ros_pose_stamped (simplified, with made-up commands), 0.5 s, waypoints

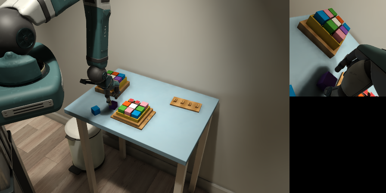R 385 262 45, 2 -2 -100, 77 63 0, 25, tips 15 19 124, 15 74 126, 6 43 74. Base. Camera 103 -634 743, 36 72 -59, 90 -44 2
pose: {position: {x: 0.3850, y: 0.2622, z: 0.0455}, orientation: {x: 0.428, y: 0.904, z: -0.007, w: 0.013}}
gripper: {position: 0.0249}
thumb: {thumb_x: 0.0147, thumb_y: 0.0189, thumb_z: 0.1244}
index: {index_x: 0.0154, index_y: 0.0743, index_z: 0.1257}
middle: {middle_x: 0.0062, middle_y: 0.0433, middle_z: 0.0739}
base: {forward: 0.0000, left: 0.0000, turn_left: 0.000}

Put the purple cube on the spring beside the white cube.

pose: {position: {x: 0.3851, y: 0.2619, z: 0.0330}, orientation: {x: 0.429, y: 0.903, z: -0.004, w: 0.014}}
gripper: {position: 0.0239}
thumb: {thumb_x: 0.0153, thumb_y: 0.0213, thumb_z: 0.1244}
index: {index_x: 0.0154, index_y: 0.0713, index_z: 0.1257}
middle: {middle_x: 0.0062, middle_y: 0.0433, middle_z: 0.0741}
